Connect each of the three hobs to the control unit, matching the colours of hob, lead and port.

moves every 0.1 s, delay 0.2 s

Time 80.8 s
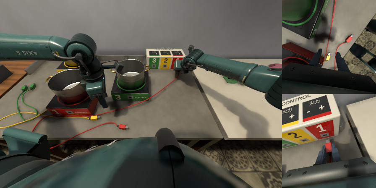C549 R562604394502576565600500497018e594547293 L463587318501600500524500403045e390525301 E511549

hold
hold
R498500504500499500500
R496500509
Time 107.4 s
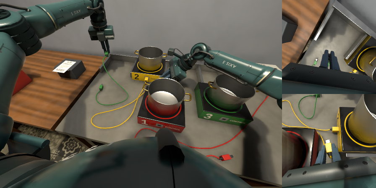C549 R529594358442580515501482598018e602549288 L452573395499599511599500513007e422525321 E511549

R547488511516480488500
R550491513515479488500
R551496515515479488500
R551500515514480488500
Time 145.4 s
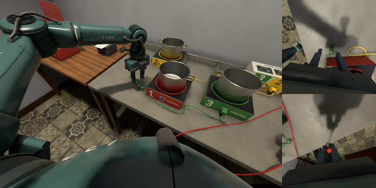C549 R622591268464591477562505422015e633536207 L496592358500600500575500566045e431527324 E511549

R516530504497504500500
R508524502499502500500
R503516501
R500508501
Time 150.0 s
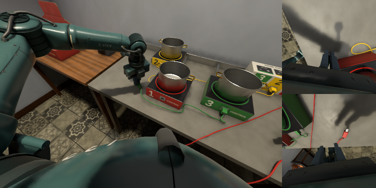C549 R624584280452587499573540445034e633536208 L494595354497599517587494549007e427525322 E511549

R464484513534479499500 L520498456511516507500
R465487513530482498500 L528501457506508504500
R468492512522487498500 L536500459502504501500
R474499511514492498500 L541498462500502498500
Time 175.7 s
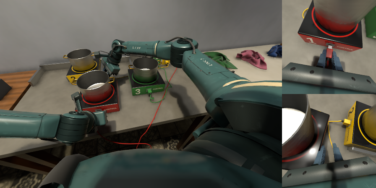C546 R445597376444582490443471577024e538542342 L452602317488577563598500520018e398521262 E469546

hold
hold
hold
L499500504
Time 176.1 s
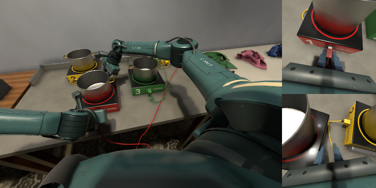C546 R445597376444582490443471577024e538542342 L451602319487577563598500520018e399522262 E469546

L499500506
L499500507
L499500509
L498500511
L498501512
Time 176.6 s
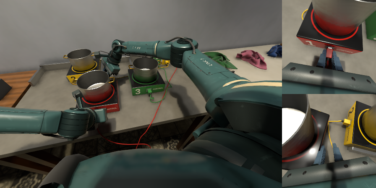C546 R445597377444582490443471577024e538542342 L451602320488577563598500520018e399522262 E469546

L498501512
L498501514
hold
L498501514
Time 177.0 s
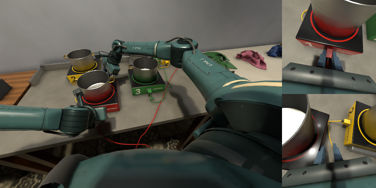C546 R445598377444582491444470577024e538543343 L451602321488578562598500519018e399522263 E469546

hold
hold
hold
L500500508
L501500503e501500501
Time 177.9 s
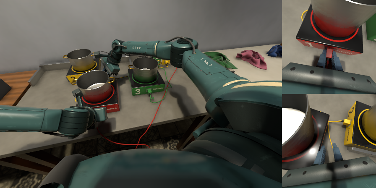C546 R445597376444582490443471577024e538542342 L451602321487577562598500520018e399521262 E469546

R501493501 L502499500501500500516
R502481506 L501500500
R506462509 L501500500
R511451508 L500499499
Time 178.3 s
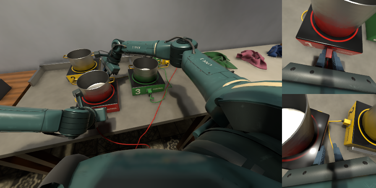C546 R445596377445583489443472577026e538542342 L451602321487577563598500520026e399521262 E469546

R515444505 L501492494
R518442499 L502481487
R528449491 L503468481e497475487
R538458484500500500519 L503458476500500500511e496466481
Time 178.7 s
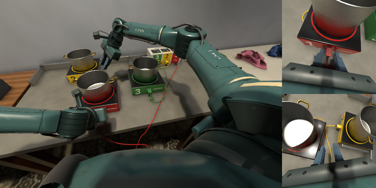C546 R450575380445582489443472577026e541534342 L451600319487576563598500520034e399521262 E469546

R547468478 L499451472e492463472
R551475474 L494450470e488465464
R552481473 L490457472e488471461
R553484473 L490464475499500501500
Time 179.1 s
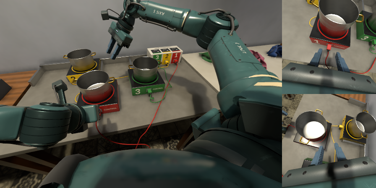C546 R467558372444583490443471577040e558525341 L452581308488576564598499520045e396508254 E469546

R554485473 L492474481
R553486473 L494482487
R546488476 L497492494
R539490481 L498498499
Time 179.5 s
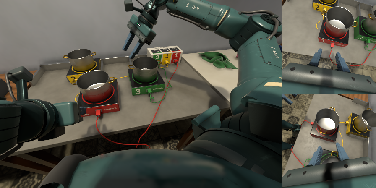C546 R489551360444582490443471577045e581525334 L448567299487576563598500519045e391498239 E469546

R529492486
R519495491
R509498495 L500500500
hold
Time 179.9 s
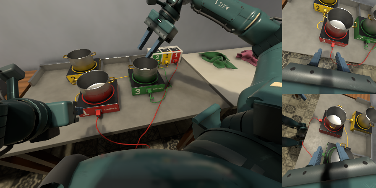C546 R504547353444582490443471577045e595528325 L448566298487577563598500520045e390497236 E469546

hold
hold
hold
hold
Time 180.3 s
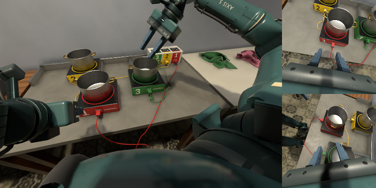C546 R506546352445583489443471577045e597529324 L448566298487577563598500520045e391497236 E469546

hold
hold
hold
hold
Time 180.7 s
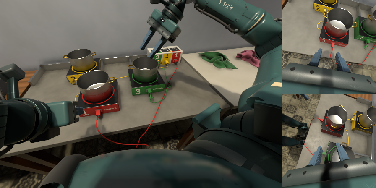C546 R506546352445583489443471577045e597529324 L448566298487577563598500520045e391497236 E469546

hold
hold
hold
hold
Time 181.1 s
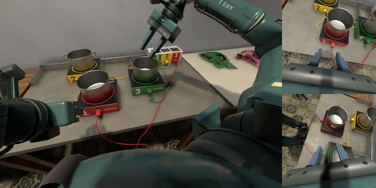C546 R506546352445583489443472577045e597529324 L448566298487577563598500520045e391497236 E469546

done
